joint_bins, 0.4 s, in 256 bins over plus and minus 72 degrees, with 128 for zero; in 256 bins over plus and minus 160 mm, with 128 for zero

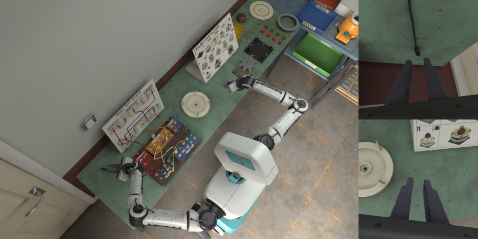R joints 106 101 -105 114 72 -65 31, 434 -533 191, 48 -13 -87, -26 -97 0, 20. L joints 91 38 -123 87 38 -57 -74, 652 329 73, 64 32 -70, -46 89 -1, 23. Torso joints 380. Base. Camera 137 431 1825, 21 -33 -92, -77 -63 5

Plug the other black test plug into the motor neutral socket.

128 128 128 128 128 128 128 40 125 127 128 125 126 130 129 46 128 128 128 128
